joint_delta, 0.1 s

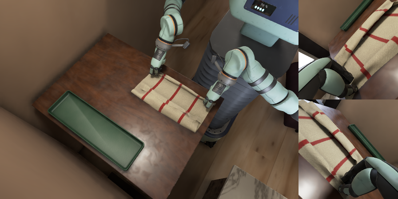R joints -10 32 -8 139 41 -93 55, 337 -266 13, 0 0 -100, 100 1 0, 4, tips 12 28 105, 18 45 106, 4 44 105. L joints 37 13 -67 118 45 -137 128, 335 -25 13, 0 0 -100, -100 -1 0, 4, tips 13 -28 105, 18 -45 106, 3 -45 105. Torso joints 229. Base. Camera 742 -34 703, -37 -24 -90, -58 82 2

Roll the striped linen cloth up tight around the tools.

R504500499492498505497496t500507499i500493498m500495500 L505503499494499510497496t500493500i500506499m500505500 B500500500
